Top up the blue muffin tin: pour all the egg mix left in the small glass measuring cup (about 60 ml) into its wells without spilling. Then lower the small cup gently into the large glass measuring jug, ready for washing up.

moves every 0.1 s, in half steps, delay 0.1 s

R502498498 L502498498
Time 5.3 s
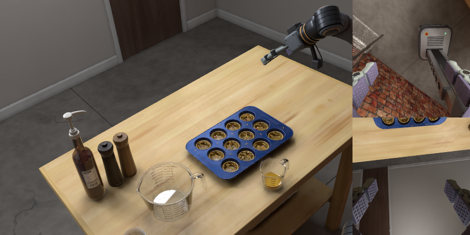C540 R563671524452574547421486440106e648677529 L559695335500600500511500599106e632640301

R502492498e500494500 L502494498
R502480498e500482500 L502480498e500482500
R504460499e505460497 L502462498e502464500
R504444499e523426486 L502446498e505448507
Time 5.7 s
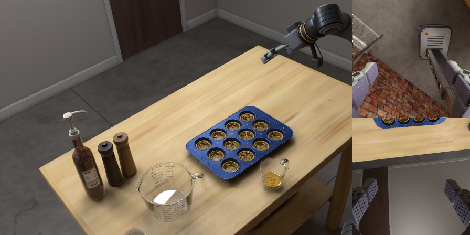C540 R563668524451574547421486440106e649673528 L558692335500600500511500599106e632637301

R504436499e533408478 L504438499e504442509
R503440496e526416482 L504440499e502444509
R503444496e509438494 L502446498e502448502
R500450498e495458505 L500452498e498452498
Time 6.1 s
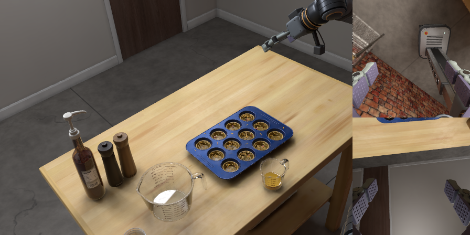C540 R563657524452574547421486440106e654658525 L559681335500600500511500599106e633626302

R500460500e465494524 L500462500e494460489
Re458514527 L502478500e494476487
R500492498
hold
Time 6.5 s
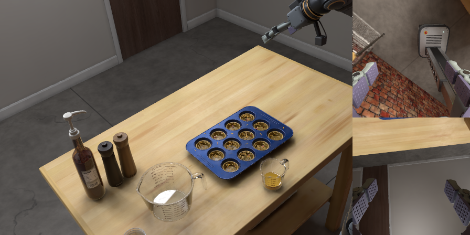C540 R563652524451574547421486440106e648658529 L558677335500600500511500599106e632621300

hold
hold
hold
hold
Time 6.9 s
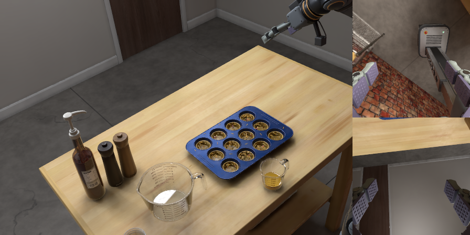C540 R563652524451574547421486440106e648658528 L559676335500600500511500599106e632621301

R496504497498500500500
R485522493494500499500
R468548486487500495500
R450582476477500492500
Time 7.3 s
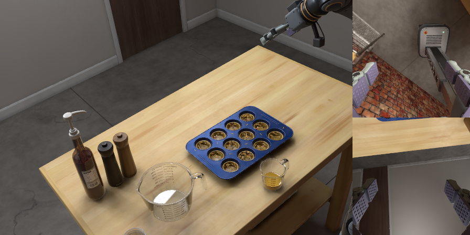C540 R560656523452576544421485441106e645660530 L559677335500600500511500599106e632621301

R439614466468502488500
R436646453460506484500e438554517
R440672440453510481500e441566513
R457692429448516476500e452580507
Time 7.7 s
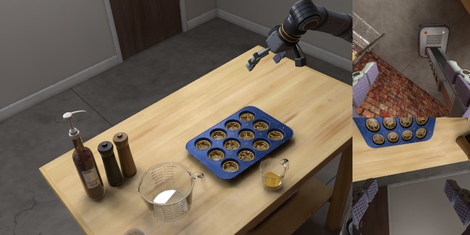C540 R548681516462588527417480448106e635668532 L558677335500600500511500599106e632621301

R477702418444520473500e457600502
R500704413442526471500
R521698408445530467500
R540682408449534466500
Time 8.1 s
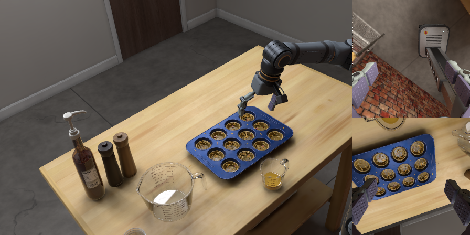C540 R546719501481598498407481469106e629685532 L558676335500600500511500599106e632621301

R551658412455534467500
R555628425463530471500
R552598439472524474500
R541566455481518480500
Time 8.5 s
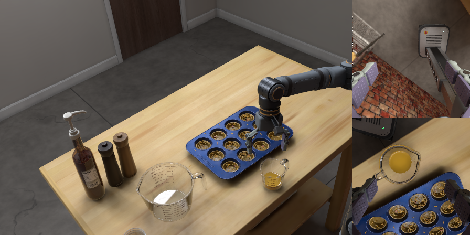C540 R555745486497597476401495491106e632701528 L559676335500600500511500599106e632621301

R525536474488512488500
R512514490
hold
hold
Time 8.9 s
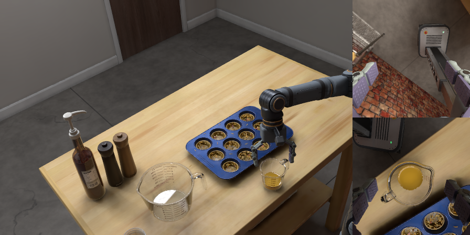C540 R558750483501596470400500497106e633705527 L559677335500600500511500599106e632621301

hold
R502496498
hold
R502508500494500501500
R504526503484500499500
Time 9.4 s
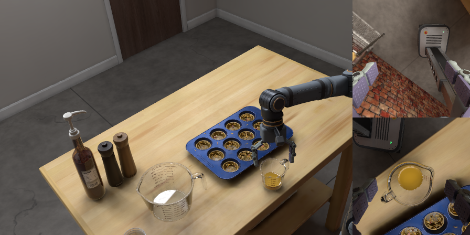C540 R558751483501595470400500496106e634704527 L559677335500600500511500599106e632621301

R506542503480502500500
R506552503480502500500
R504546503485502501500
R502536500
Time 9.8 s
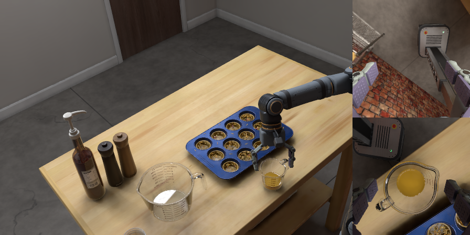C540 R558759484501591458400500497106e637704527 L559676335500600500511500599106e632621301

R502520498
hold
R502500498
R502498498502500500460
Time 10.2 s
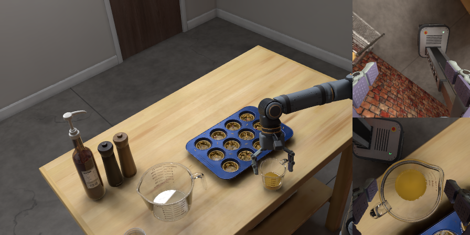C540 R558762483501590457400500497106e637707525 L559676335500600500511500599106e632621301

R502498500502500500460
R502498500500500500460
R502498500500500500460
R502498498500500500460
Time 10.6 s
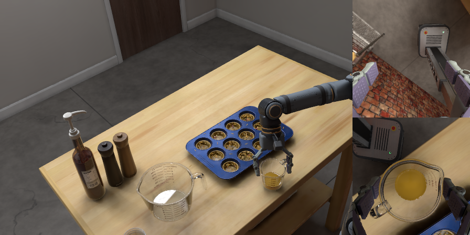C540 R558762484501591458400500497086e637708525 L559676335500600500511500599106e632621301

R502498498500500500490
R502498498500500500490
R502498498500500500490
hold
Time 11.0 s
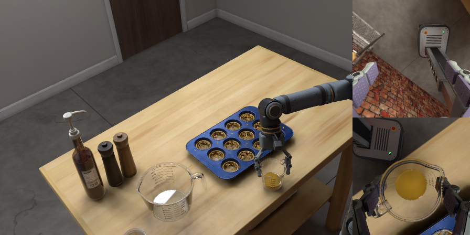C540 R558762484501591458400500497086e637708525 L559676335500600500511500599106e632621301

hold
hold
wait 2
R498488500500506498500
R493478503503516494500
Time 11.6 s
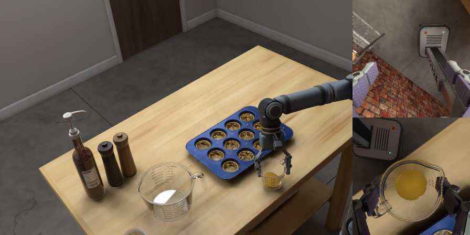C540 R558762484501591458400500498086e637708525 L559676335500600500511500599106e632621301

R487466506505526493500
R484460507506534491500
R482456511506538489500
R481458513505540487500
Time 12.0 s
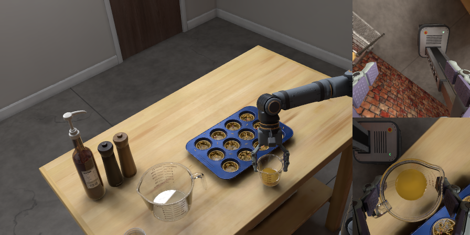C540 R555756485498592461402506518086e635704527 L559676335500600500511500599106e632621301

R481462515505542487500
R479466516505542487500
R480470521503542486500
R479472523502542488500
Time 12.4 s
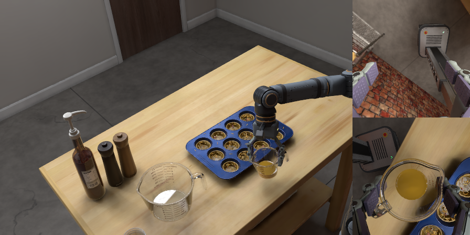C540 R551750488497593464411514543086e632707526 L559676335500600500511500599106e632621301

R479476523500542488500
R479478525500542488500
R479480525498542487500
R481482527500542488500
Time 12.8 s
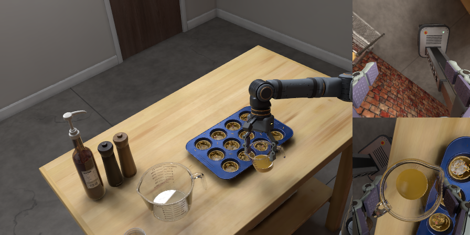C540 R546746493494593465427520566086e629709525 L559676335500600500511500599106e632621301

R480484529498542487500
R480484531496544487500
R480486531496544487500
R480486531496544489500
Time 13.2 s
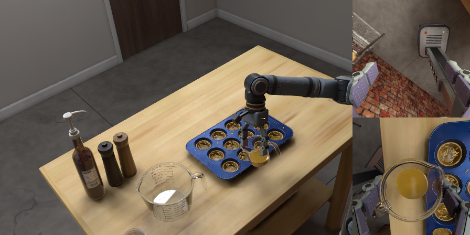C540 R542744499493593465450527582086e625710524 L559676335500600500511500599106e632621301

R480488533496542491500
R481488535496542491500
R481490535494542491500
R481490535494544491500
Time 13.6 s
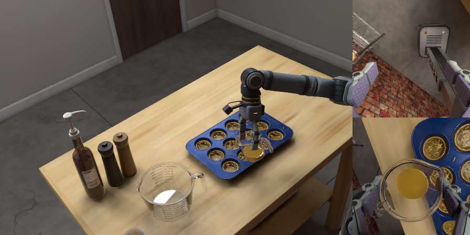C540 R538743505489593464476533591086e623710524 L559676335500600500511500599106e632621301

R481490535493544493500
R483492537493544495500
R483492537493542495500
R484492540491542494500
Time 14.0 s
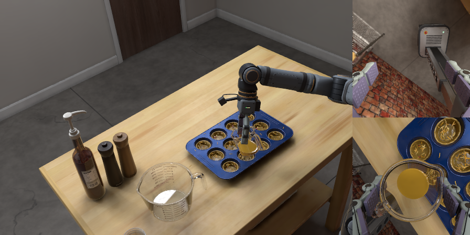C540 R534742512483591463504538593086e623708525 L558676335500600500511500599106e632621300

R483492537491544494500
R484494540493544497500
R484496540493544497500
R486496540492542499500
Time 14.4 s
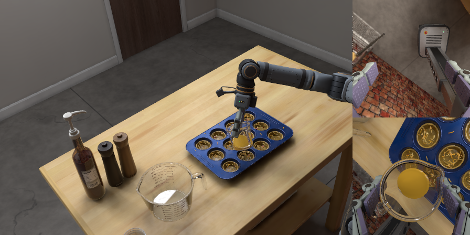C540 R530742520475590464530542586086e623706525 L558676335500600500511500599106e632621300

R486496540490544498500
R488496542492544499500
R488498542492544499500
R488500542492544500500
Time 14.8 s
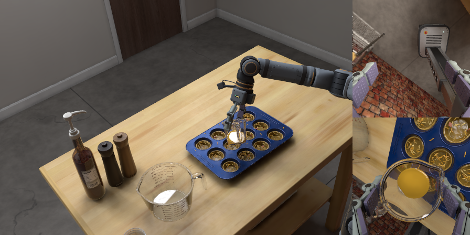C540 R527742528467588467553546571086e624704527 L559676335500600500511500599106e632621300

R488500542491544502500
R490500543491544502500
R492502543491542502500
R494504544491542502500
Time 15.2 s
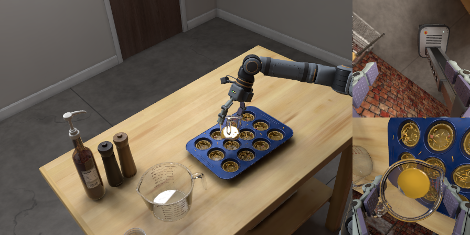C540 R525743536457586473570550551086e627701528 L559676335500600500511500599106e632621300

R494506544491544502500
R494508544491544504500
R495510546491544504500
R498514544491542506500
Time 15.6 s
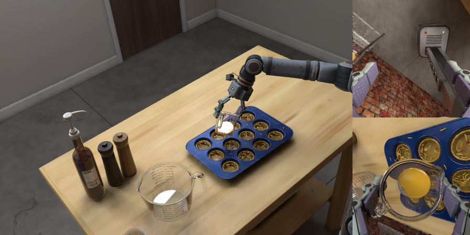C540 R523746545449584481580554527086e629699529 L559676335500600500511500599106e632621301

R498514542493540507500
R501514537495536507500
R502512531495528505500
R504508521495520503500
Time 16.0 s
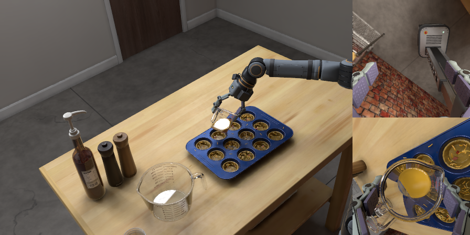C540 R522749553443581490581558505086e631697529 L559676335500600500511500599106e632621301

R502504511498512502500
hold
hold
hold
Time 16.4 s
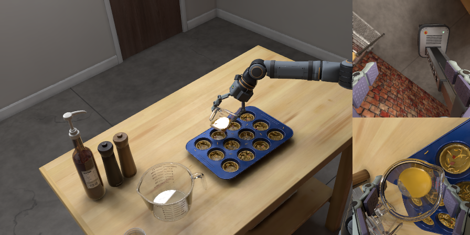C540 R522750554442581493581558500086e631698529 L558676335500600500511500599106e632621301

hold
hold
R505494497500500502500
R505492495
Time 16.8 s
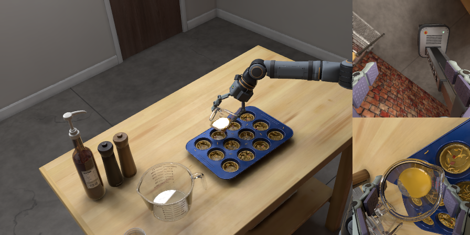C540 R522750554442581493581558500086e631697529 L559676335500600500511500599106e632621301

R505490495
hold
hold
hold
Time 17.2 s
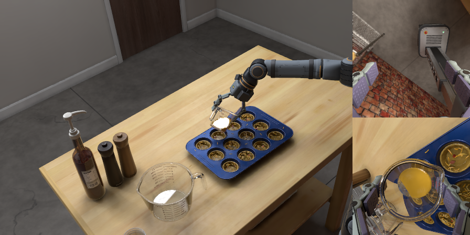C540 R523750554442581493581559500086e632696530 L559676335500600500511500599106e632621301

hold
hold
hold
hold
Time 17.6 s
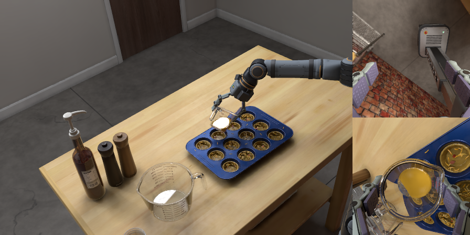C540 R522750554442581493581559500086e632696530 L559676335500600500511500599106e632621301

hold
hold
hold
R505496497498500502500
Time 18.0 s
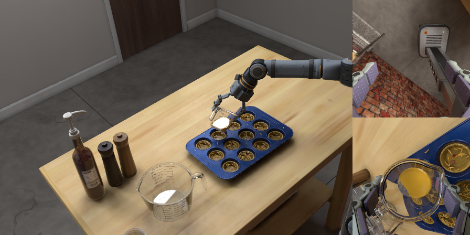C540 R523750554442581493581559500086e632696530 L559676335500600500511500599106e632621301

R507502495490500510500
R511508496480500519500
R512510500475500526500
R511508504474500528500
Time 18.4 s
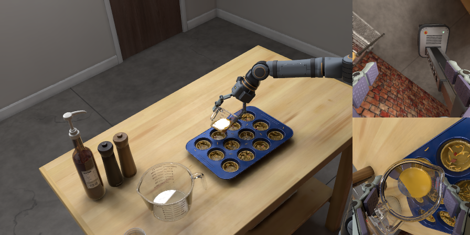C540 R523752554434574484575566494086e634692531 L559676335500600500511500599106e632621301

R511510506474500528500
R511510506477502526500
R508506501482502519500
hold
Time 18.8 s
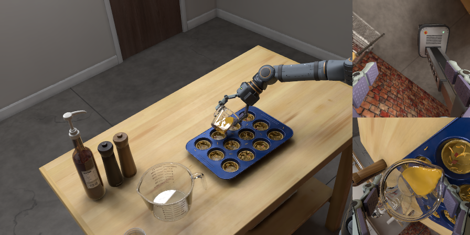C540 R525754555424559475564575484086e636696530 L559676335500600500511500599106e632621301

hold
R503494496
hold
R503494496502500498500
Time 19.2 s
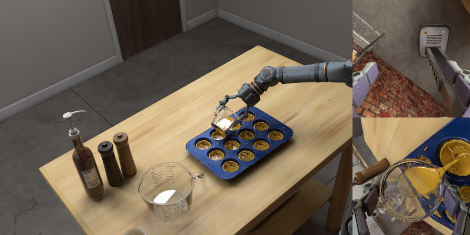C540 R525754555423559475563576483086e636697529 L558676335500600500511500599106e632621300

R499488494510500490500
R498482491520500479500
R496478491523500476500
R498482491520500479500
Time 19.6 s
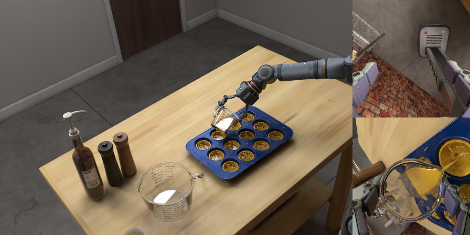C540 R524753554430569481571570490086e635692531 L559676335500600500511500599106e632621301

R499486494
hold
hold
R499496494
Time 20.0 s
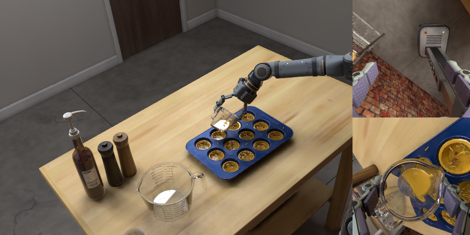C540 R524752554433573485574566494086e634691531 L559676335500600500511500599106e632621301

R475496473
R442494450
R419496434497500504500
R415498433494500509500
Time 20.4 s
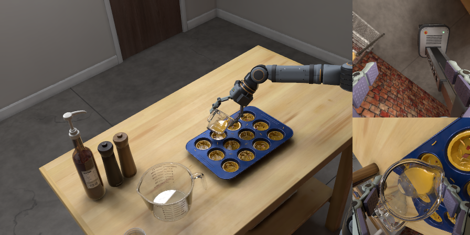C540 R515752547434573484575566493086e629706526 L559676335500600500511500599106e632621301

R445504455484500517500
R481508480477500524500
R509510504472500529500
R519510510474500530500
